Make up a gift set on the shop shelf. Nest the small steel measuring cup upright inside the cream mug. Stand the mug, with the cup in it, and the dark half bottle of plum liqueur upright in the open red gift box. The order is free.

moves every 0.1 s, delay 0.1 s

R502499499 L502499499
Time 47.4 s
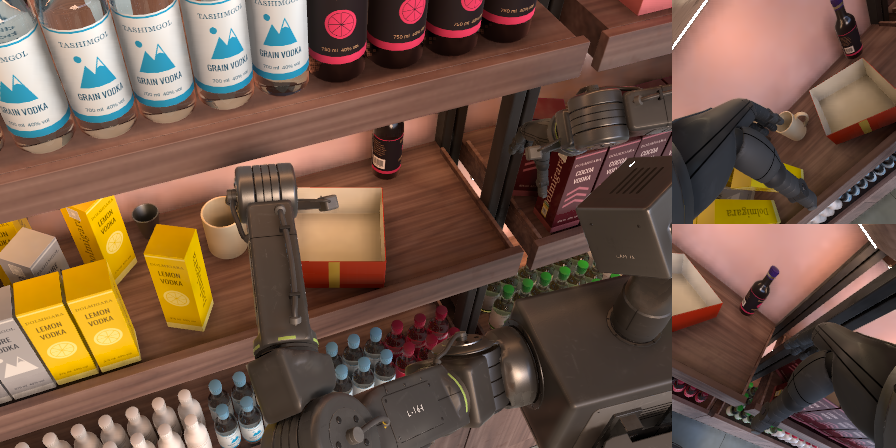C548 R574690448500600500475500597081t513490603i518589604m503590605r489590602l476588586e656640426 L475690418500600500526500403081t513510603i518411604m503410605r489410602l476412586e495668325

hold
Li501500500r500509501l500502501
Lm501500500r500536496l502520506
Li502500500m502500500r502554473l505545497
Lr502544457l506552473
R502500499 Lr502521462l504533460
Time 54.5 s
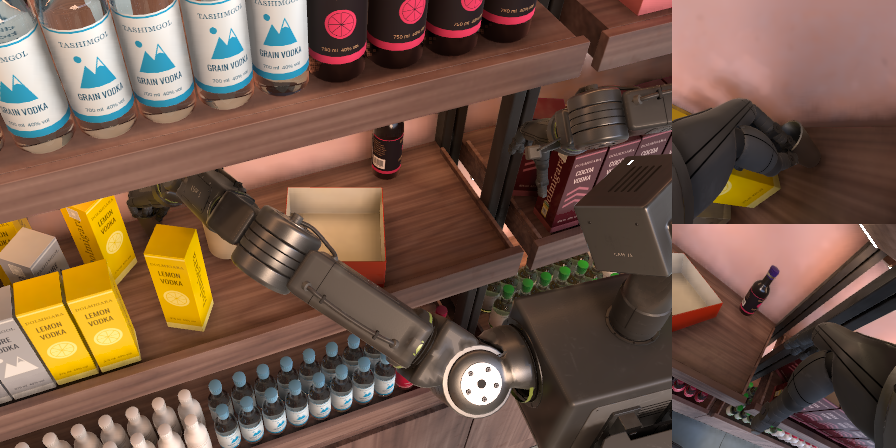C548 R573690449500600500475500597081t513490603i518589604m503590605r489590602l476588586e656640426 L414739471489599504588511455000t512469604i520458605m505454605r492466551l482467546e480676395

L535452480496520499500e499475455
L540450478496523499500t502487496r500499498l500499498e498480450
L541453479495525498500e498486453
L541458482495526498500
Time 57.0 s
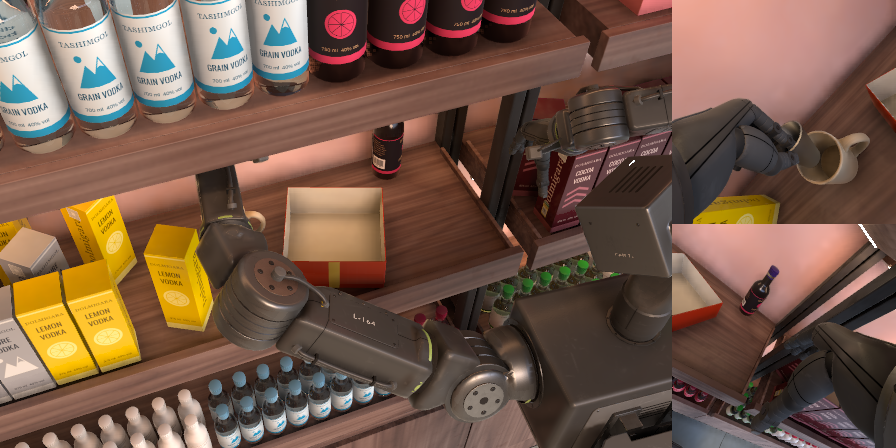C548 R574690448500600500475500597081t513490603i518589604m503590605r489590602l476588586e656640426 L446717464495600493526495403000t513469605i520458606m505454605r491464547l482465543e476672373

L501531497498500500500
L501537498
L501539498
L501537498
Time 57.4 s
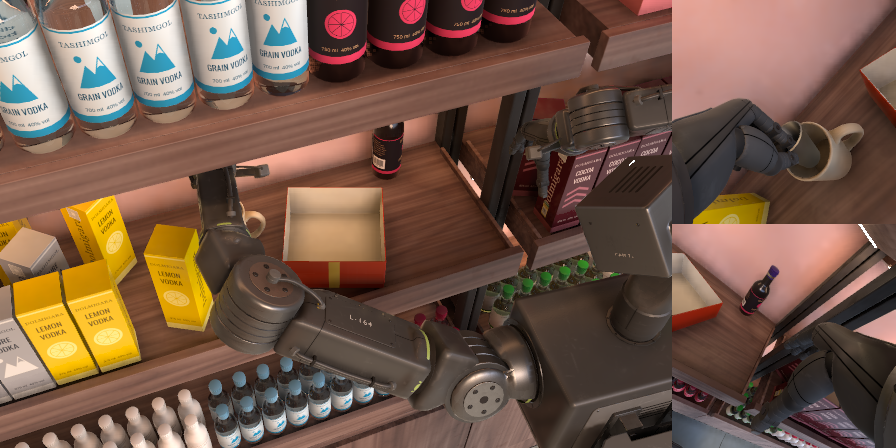C548 R574690448500600500475500597081t513490603i518589604m503590605r489590602l476588586e656640426 L446728464495599491526493404000t513469605i520458606m505454605r491464547l482465543e474676374

L502532498
L502526499
L502520499
L502514499
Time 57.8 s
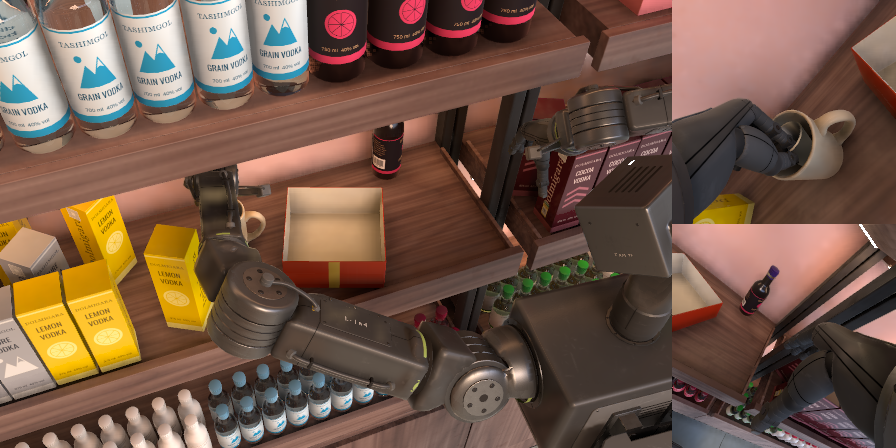C548 R574690448500600500475500597081t513490603i518589604m503590605r489590602l476588586e656640426 L446737464495599491525493404000t513469605i520458606m505454605r491464547l482465543e473678374

L502508499e501500503
L501505499t501494498i500501500m500502499
L501501500t500499500i500500501m500501500
L501500501t500501500i500499500m500499500
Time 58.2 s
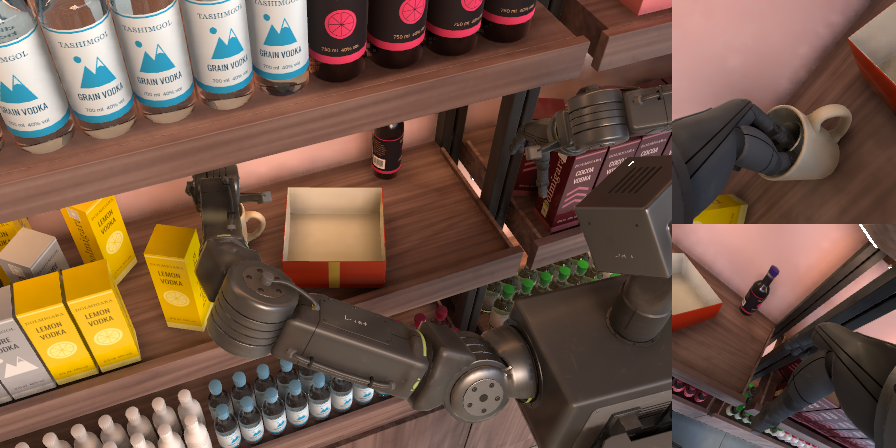C548 R574690448500600500475500597081t513490603i518589604m503590605r489590602l476588586e656640426 L446740464495600491525493404001t513469605i520457606m505454605r491464547l482465543e473679375

Lt500502500i500499500m500498500
Lt500502500i500497501m500497500
Lt500502500i500495501m500497500
Lt500504500i500493501m500496500
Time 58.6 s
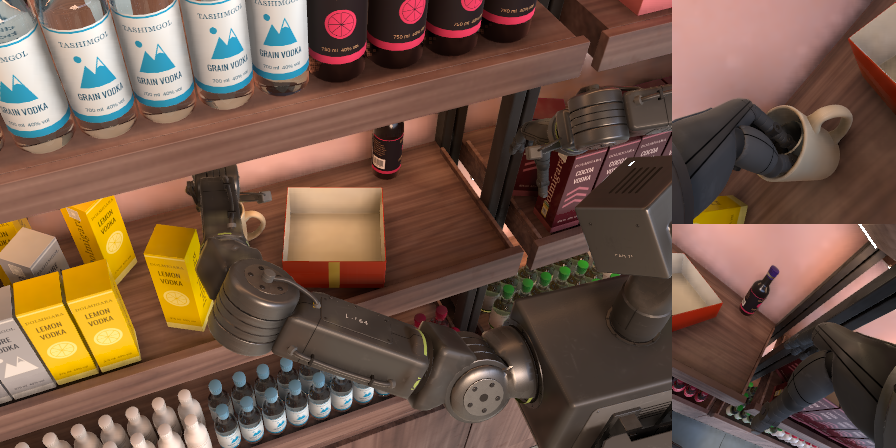C548 R574690449500600500475500597081t513490603i518589604m503590605r489590602l476588586e656640426 L446740465495599491526493404005t513471605i520456606m505451605r491464547l482465543e473678375

Li500496501
Lt501505500i500496500m500496500
Lt501507500i500497500m500495500
Li500498500m500494501
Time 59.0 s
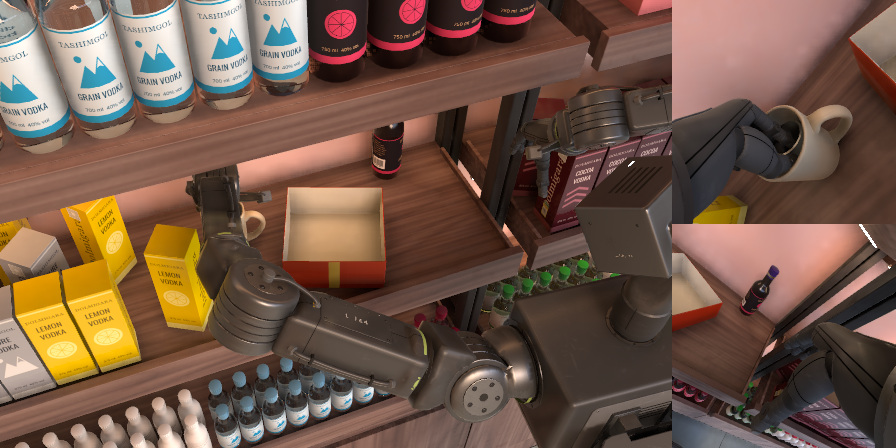C548 R574690448500600500475500597081t513490603i518589604m503590605r489590602l476588586e656640426 L446740464495599491526493404004t513470604i519455606m505452604r491464547l482465543e473678375

Lt501509501
Lt501510501m500492502
L501497498t501511501m499491502
L501494498t501512501
